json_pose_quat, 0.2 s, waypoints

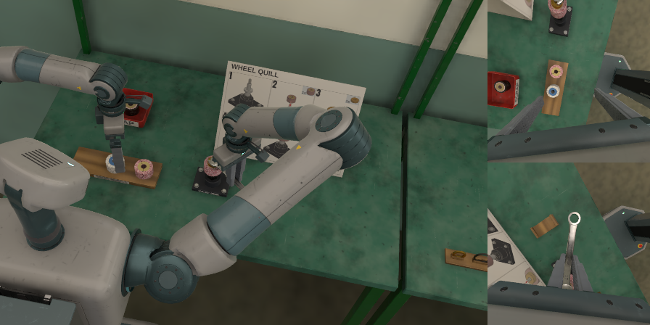R 496 -311 131, 1 -1 -100, -75 66 -1, 17. L 475 11 208, 0 0 -100, -95 -31 0, 128. Base. Camera -379 -376 1442, 58 3 -81, 17 -98 8
{"right": {"position": [0.496, -0.311, 0.131], "rotation": [0.001, -0.410, 0.912, -0.007], "gripper": 0.017}, "left": {"position": [0.475, 0.011, 0.208], "rotation": [0.000, 0.809, -0.588, -0.002], "gripper": 0.128}, "base": [0.000, 0.000, 0.000]}

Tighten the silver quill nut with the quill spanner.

{"right": {"position": [0.476, -0.283, 0.131], "rotation": [0.000, -0.233, 0.972, 0.002], "gripper": 0.009}, "left": {"position": [0.475, 0.011, 0.209], "rotation": [0.000, 0.809, -0.587, -0.002]}, "base": [0.001, 0.000, 0.001]}
